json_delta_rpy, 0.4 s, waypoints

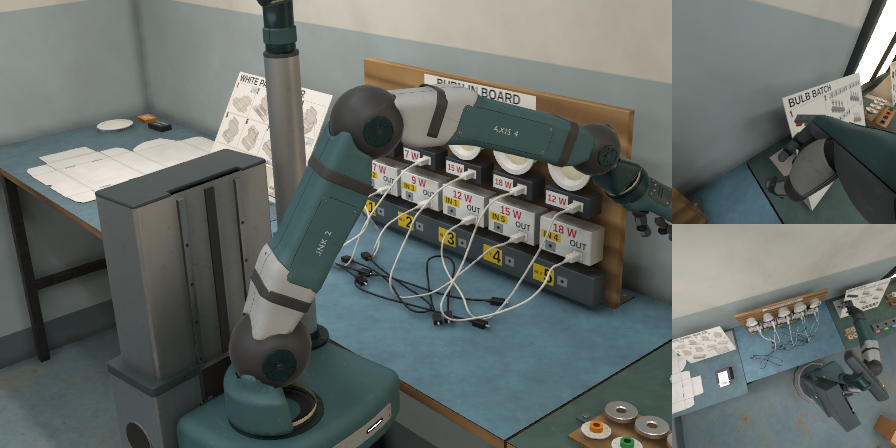R 351 592 220, -27 49 -83, 93 36 -9, 14, tips 15 26 124, 15 67 126, 6 43 75. Base. Camera 898 -714 802, -65 66 -38, 73 68 -5

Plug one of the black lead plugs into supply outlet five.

{"arm": {"position": {"x": -84.8, "y": -10.0, "z": 55.6}, "rotation": {"roll": -8.4, "pitch": -8.0, "yaw": 19.8}, "grip": 0.16, "thumb": {"thumb_x": 0.2, "thumb_y": 0.4, "thumb_z": 0.0}, "index": {"index_x": -0.9, "index_y": 0.6, "index_z": -0.1}, "middle": {"middle_x": 0.0, "middle_y": 0.0, "middle_z": 0.1}}, "base": {"forward": -0.4, "left": 0.0, "turn_left": 0.0}}
